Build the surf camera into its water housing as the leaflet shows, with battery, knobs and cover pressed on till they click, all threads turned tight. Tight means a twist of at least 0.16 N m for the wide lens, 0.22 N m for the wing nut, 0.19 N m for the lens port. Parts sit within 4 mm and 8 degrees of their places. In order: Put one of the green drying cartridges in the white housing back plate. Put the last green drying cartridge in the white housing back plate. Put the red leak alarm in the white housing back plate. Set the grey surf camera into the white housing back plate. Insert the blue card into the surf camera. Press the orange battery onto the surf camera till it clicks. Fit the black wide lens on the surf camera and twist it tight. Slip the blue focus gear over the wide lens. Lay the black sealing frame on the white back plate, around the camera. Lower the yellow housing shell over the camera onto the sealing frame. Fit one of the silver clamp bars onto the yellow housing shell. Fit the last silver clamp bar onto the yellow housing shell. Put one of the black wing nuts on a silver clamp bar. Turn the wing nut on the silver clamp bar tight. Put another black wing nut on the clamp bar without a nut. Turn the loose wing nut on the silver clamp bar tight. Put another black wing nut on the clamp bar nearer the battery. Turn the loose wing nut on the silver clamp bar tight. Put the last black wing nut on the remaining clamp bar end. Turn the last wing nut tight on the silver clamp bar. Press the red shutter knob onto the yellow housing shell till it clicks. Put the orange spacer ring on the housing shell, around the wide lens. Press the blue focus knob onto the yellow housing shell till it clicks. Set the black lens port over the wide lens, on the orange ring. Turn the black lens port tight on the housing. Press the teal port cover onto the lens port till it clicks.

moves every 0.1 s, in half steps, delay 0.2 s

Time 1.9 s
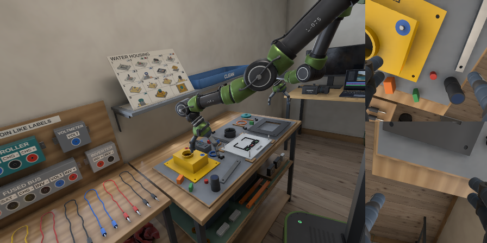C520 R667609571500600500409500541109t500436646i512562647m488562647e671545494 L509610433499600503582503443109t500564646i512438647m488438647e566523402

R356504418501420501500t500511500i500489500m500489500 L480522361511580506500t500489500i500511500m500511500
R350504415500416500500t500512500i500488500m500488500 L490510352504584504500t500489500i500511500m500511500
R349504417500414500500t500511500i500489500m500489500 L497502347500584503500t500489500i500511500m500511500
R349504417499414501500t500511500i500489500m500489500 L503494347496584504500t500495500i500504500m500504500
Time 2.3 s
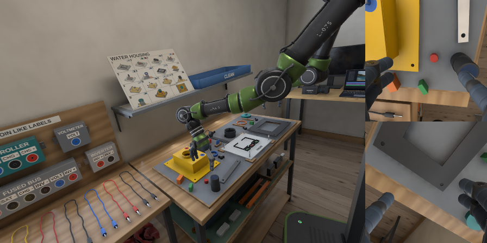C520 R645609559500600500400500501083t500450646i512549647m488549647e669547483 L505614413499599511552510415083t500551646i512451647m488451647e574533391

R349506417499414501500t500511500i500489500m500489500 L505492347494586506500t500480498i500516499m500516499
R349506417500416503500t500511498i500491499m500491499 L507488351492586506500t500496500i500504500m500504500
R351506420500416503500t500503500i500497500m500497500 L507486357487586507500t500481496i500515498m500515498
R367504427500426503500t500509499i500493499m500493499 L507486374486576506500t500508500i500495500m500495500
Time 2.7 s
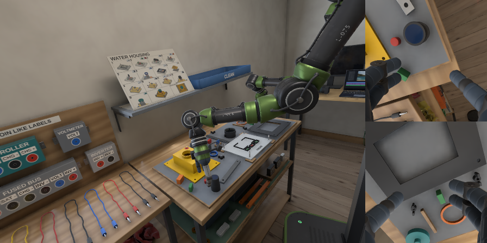C520 R621610546501600500411501455056t500463645i512536647m488536647e667548478 L505613389501600509508509401055t500536645i512463647m488463647e586541380

R391504439499438501500t500499500i500499500m500499500 L507488400486564506500
R425502459499458501500t500499500 L506492432487544504500
L504494465
R484500493i500502500m500502500 L503496486t500501500
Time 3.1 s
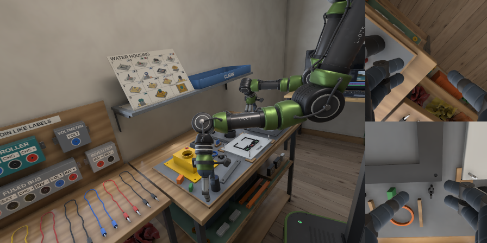C520 R602611535501600500433501426050t500466645i512533646m488533646e663547476 L506612371501600502470502404065t500542645i512460647m488460647e596545375

hold
hold
hold
hold
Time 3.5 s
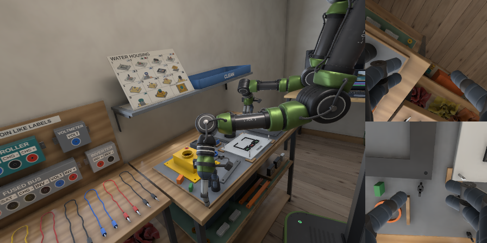C520 R599611534500600500436500423053t500465645i512535646m488535646e662547476 L506611369500600500466500406067t500543645i512458647m488458647e597545374

hold
R503498500 L503498500
R504498499
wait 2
R503498500
hold
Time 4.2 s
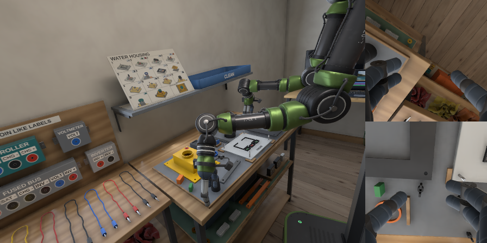C520 R600611534500600500436500423053t500465645i512535646m488535646e662547476 L506611369500600500467500406067t500543645i512458647m488458647e597545374

L503498500
B500500498
B502499489
B506498473
B509497455
B512496442
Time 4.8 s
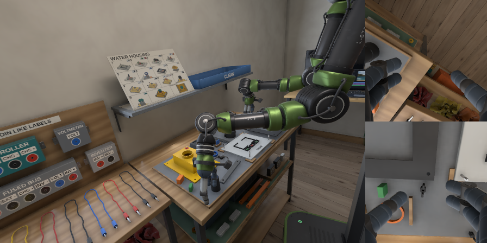C520 R604610537500600500434500425053t500465645i512535646m488535646e664547477 L505611375500600500463500407067t500543645i512458647m488458647e595545378

B513495434
B514495433
B513495438
B510496449
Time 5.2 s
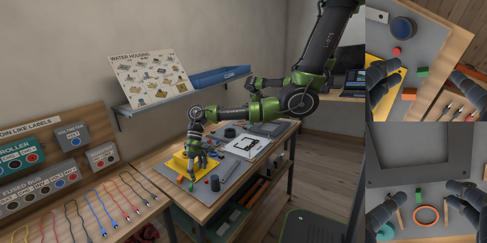C520 R624611551500600500421500439053t500465645i512535646m488535646e673547481 L497611410500600500447500415067t500543645i512458647m488458647e587545396

B507497464
B503499482
hold
hold
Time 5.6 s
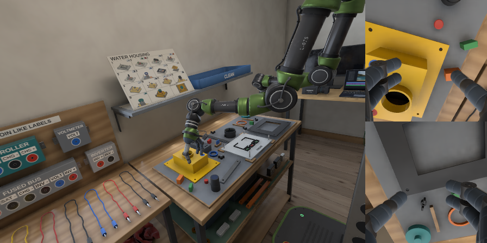C520 R639611558500600500415500448053t500465645i512535646m488535646e679547483 L497611432500600500438500422067t500543645i512458647m488458647e584545408

hold
hold
hold
hold
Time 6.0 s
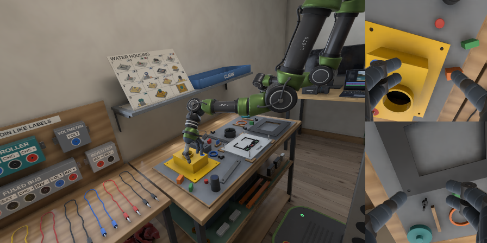C520 R638611557500600500415500448053t500465645i512535646m488535646e679547483 L496611431500600500438500422067t500543645i512458647m488458647e584545407

hold
hold
hold
R477514503500496500500
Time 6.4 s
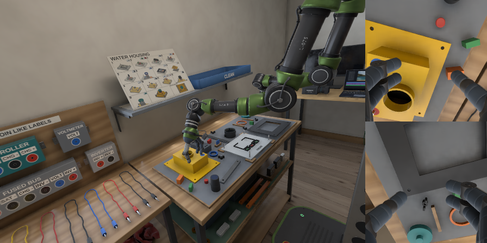C520 R638611558500600500415500448053t500465645i512535646m488535646e679547483 L496611432500600500438500422067t500543645i512458647m488458647e584545407

R451532510499492501500
R412556520497486503500
R388572524497484506500
R387572523499484504500
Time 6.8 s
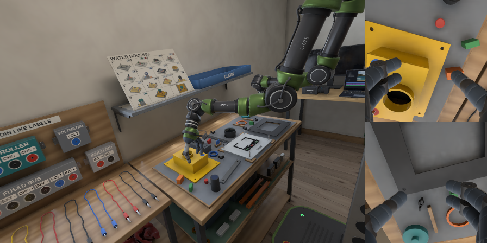C520 R632615559500600499417499445053t500465645i512535646m488535646e675546486 L496611431500600500438500422067t500543645i512458647m488458647e584545407

R404560517499486504500
R439536510
R472518503500494503500
hold
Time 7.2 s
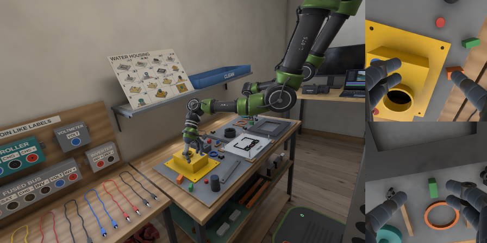C520 R615626562498600498421497438053t500465645i512535646m488535646e662541496 L496611432500600500438500422067t500543645i512458647m488458647e584545407

hold
hold
hold
R500510500500498500500t500505500i500495500m500495500
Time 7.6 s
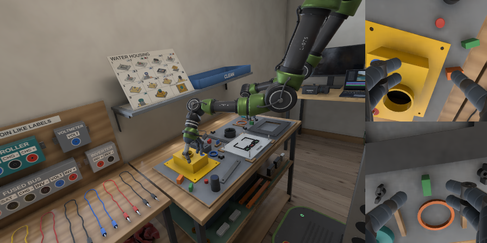C520 R614626562498600498422497437053t500465645i512535646m488535646e661540497 L496611431500600500438500422067t500543645i512458647m488458647e584545407

R500520500
R500530500500496500500
R501532499t500504500i500495500m500495500
R501530499t500504500
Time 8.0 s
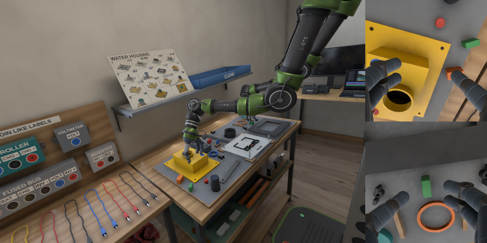C520 R614629563498600498423497436045t500469645i512531646m488531646e660539498 L496611431500600500438500422067t500543645i512458647m488458647e584545407

R501526499t500504500i500495500m500495500
R501518499t500504500i500496500m500496500
Rt500504500i500496500m500496500
Rt500504500i500496500m500496500
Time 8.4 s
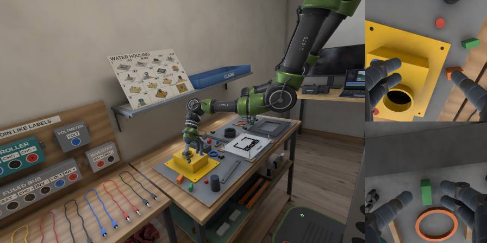C520 R614634562498600498423497436035t500474645i512525646m488525646e658538500 L496611431500600500438500422067t500543645i512458647m488458647e584545407

Rt500504500i500496500m500496500
Rt500504500i500496500m500496500
Rt500504500i500496500m500496500
Rt500504500i500496500m500496500
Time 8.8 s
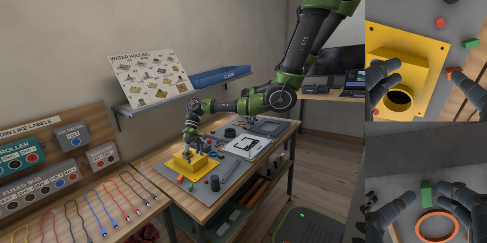C520 R614634562498600498423497436026t500479645i512521646m488521646e658538500 L496611431500600500438500422067t500543645i512458647m488458647e584545407

Rt500504500i500496500m500496500
Rt500504500i500496500m500496500
Rt500504500i500496500m500496500
Rt500504500i500496500m500496500
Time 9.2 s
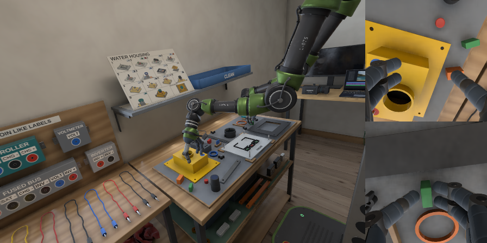C520 R614634562498600498423497436016t500483645i512516646m488516646e658538500 L496611431500600500438500422067t500543645i512458647m488458647e584545407

Rt500504500i500496500m500496500
Rt500501500i500500501m500500501
Rt500504498i500497499m500497499
Rt500509496i500493497m500493497
Rt500512495i500490496m500490496
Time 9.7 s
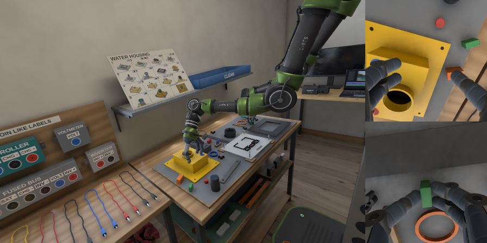C520 R614634562498600498423497436012t500486646i512515647m488515647e658538500 L496611431500600500438500422067t500543645i512458647m488458647e584545407

hold
Ri500490496m500490496
hold
hold
R501490499
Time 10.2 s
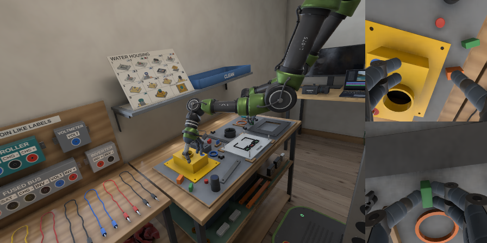C520 R614634562498600498423497436010t500487645i512513646m488513646e658538500 L496611431500600500438500422067t500543645i512458647m488458647e584545407

R500482494499496501500
R494468472499482501500
R487456442499466501500
R479454402499442501500
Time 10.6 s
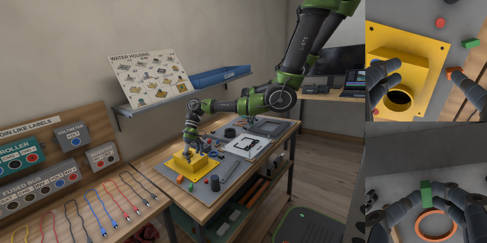C520 R613632562497600497425496434010t500487645i512513646m488513646e659539498 L496611431500600500438500422067t500543645i512458647m488458647e584545407

R470456374499424501500
R464462354499412501500
R461466346499406501500
R459476343497404503500
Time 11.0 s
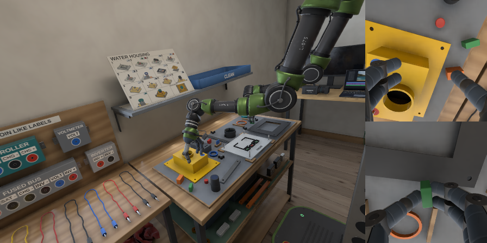C520 R609625544498600496454496412009t500487645i512513646m488513646e670546483 L496611431500600500438500422067t500543645i512458647m488458647e584545407

R459486343496402501500
R459498343496402501500
R459508343496402501500
R459514346496404501500
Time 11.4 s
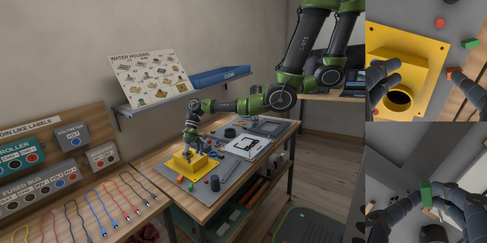C520 R602622519501600494505494400009t500487645i512513646m488513646e681549473 L496611431500600500438500422067t500543645i512458647m488458647e584545407

R462518352496410501500
R467516374497424500500
R476514402497440500500
R486508438497462500500
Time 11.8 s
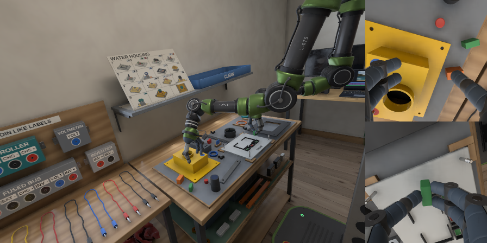C520 R596625496504600495553493415009t500487645i512513646m488513646e686549470 L496611431500600500438500422067t500543645i512458647m488458647e584545407

hold
hold
hold
R503500500499500501500
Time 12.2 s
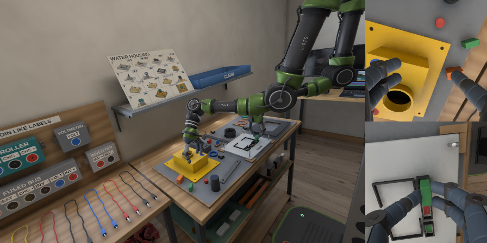C520 R594626488505600494566492425009t500487645i512513646m488513646e687549470 L496611431500600500438500422067t500543645i512458647m488458647e584545407

hold
hold
hold
R500500500
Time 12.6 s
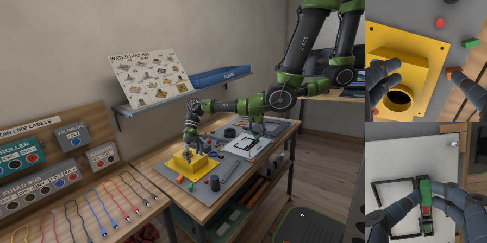C520 R594626488505600494566492425009t500487645i512513646m488513646e687549470 L496611431500600500438500422067t500543645i512458647m488458647e584545407

R499504499503500497500
R496508499504500496500
R496510499506498494500
R497510500
R497510500
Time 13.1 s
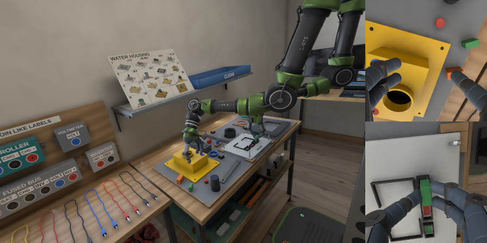C520 R593627488507600496566492425009t500487645i512513646m488513646e685549470 L496611431500600500438500422067t500543645i512458647m488458647e584545407

R500512500
R503514500
R503512500
R503510500
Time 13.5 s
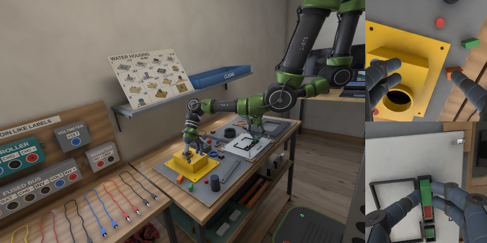C520 R593629488508600497567492426009t500487645i512513646m488513646e683549470 L496611431500600500438500422067t500543645i512458647m488458647e584545407

R503508500
R503508500
hold
R503498500
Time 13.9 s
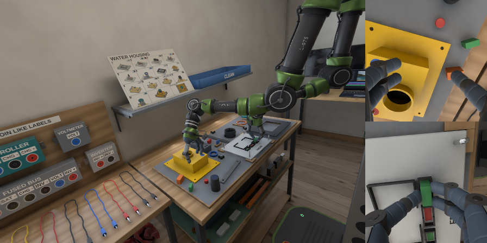C520 R593630488508600497567492426009t500487645i512513646m488513646e683549470 L496611431500600500438500422067t500543645i512458647m488458647e584545407

R501498499
hold
hold
hold
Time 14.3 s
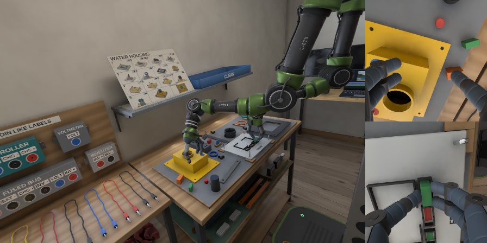C520 R593630488508600497567492426009t500487645i512513646m488513646e683549470 L496611431500600500438500422067t500543645i512458647m488458647e584545407

R503500500
Rt500509497m500491497
Rt500504499i500496499m500496499 L497498486500494500500
Rt500499500i500501500m500501500 L490498467500486500500
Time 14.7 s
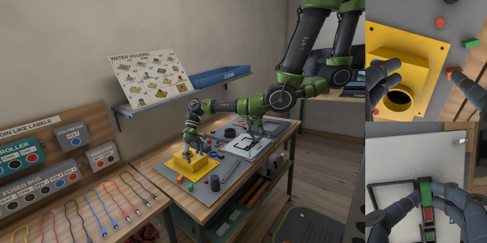C520 R593630488508600497567492426009t500487645i512513646m488513646e683549470 L496611431500600500438500422067t500543645i512458647m488458647e584545407

R501498499t500498500i500502500m500502500 L480506438501474499500
R501496499t500497500i500503500m500503500 L472520412501464499500
R501482499t500496500i500504500m500504500 L467544400503460500500
R501464501t500495500i500504500m500504500 L467568402503462500500
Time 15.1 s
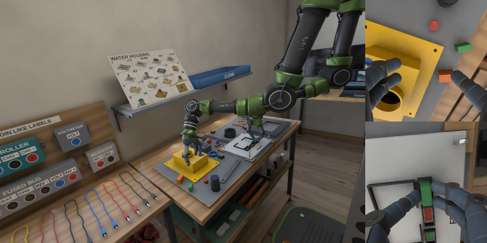C520 R593630488508600497567492426014t500485645i512516647m488516646e683549470 L494612424501600501447501415067t500543645i512458647m488458647e582545406

R509446520500504500500 L474574418503468500500
R520434545501506501500t500497500 L483566438500474500500
R531430579501510504500m500501500 L490544459
R541430606503512506500
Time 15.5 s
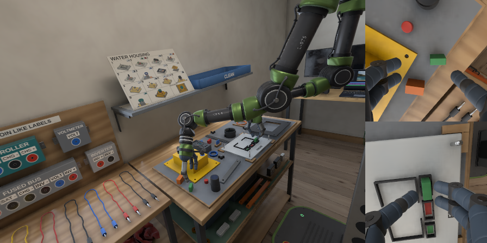C520 R593623490507600497566493425023t500480645i512519647m488519646e685549470 L489623410501600503465503407067t500543645i512458647m488458647e575543404

R548432624503514506500 L501506493500496500500
R551434630504516507500
R551436630506516506500
R550438626506516506500
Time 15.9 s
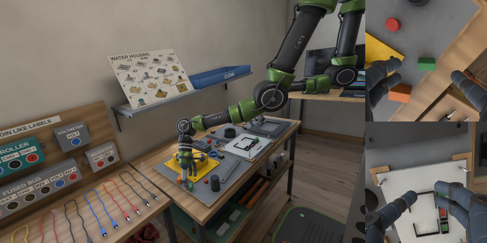C520 R600612508504600497560495420024t500479645i512520647m488520646e690549469 L488626407501600502468502405067t500543645i512458647m488458647e573542404

R543444610504514504500
R534454588504510504500
R524470558
R514484531
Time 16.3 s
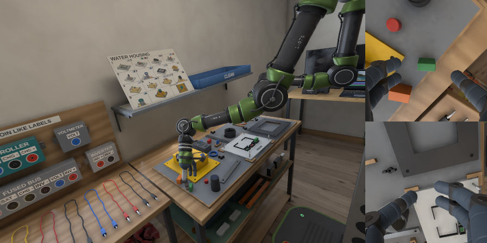C520 R606603527501600499554499416024t500479645i512520647m488520646e690549469 L488626407501600502469503405067t500543645i512458647m488458647e572542404

R507492513503502500500
hold
hold
R501500499500500500500
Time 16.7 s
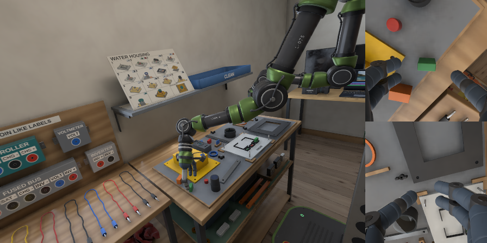C520 R608601531500600500552500415024t500479645i512520647m488520646e690549469 L488626407501600502469503405067t500543645i512458647m488458647e573542404

L501502499t500495500i500505500m500505500
L499512499499496501500
L499522499500494503500t500495500i500505500m500505500
L499530499t500495500i500505500m500505500
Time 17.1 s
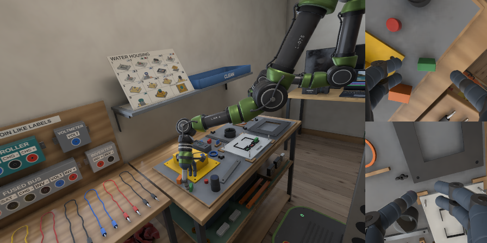C520 R608601531500600500552500415024t500479645i512520647m488520646e690549469 L488627407501600502469502405061t500540645i512461647m488461647e572542404

L499532499501496501500t500495500i500505500m500505500
L501530499t500495500i500505500m500505500
L501524499500498500500t500495500i500505500m500505500
Lt500495500i500505500m500505500
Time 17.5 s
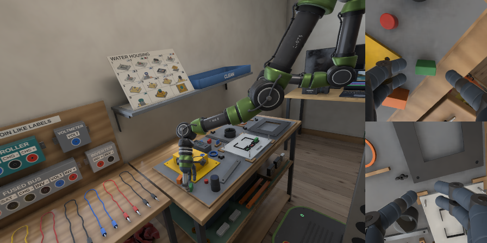C520 R608601531500600500552500415024t500479645i512520647m488520646e690549469 L487632407500600503471503404050t500534645i512467647m488467647e569540405

Lt500495500i500505500m500505500
L503500500t500495500i500505500m500505500
Lt500495500i500505500m500505500
Lt500495500i500505500m500505500
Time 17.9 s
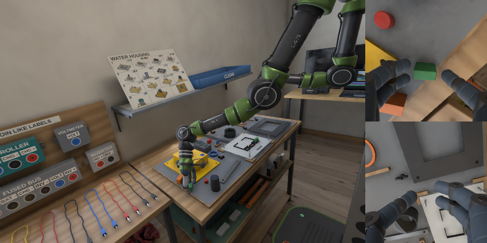C520 R608601531500600500552500415024t500479645i512520647m488520646e690549469 L487634407500600502472502404039t500528645i512472647m488472647e568540405

Lt500495500i500505500m500505500
Lt500495500i500505500m500505500
Lt500495500i500505500m500505500
Lt500500501i500501500m500505500
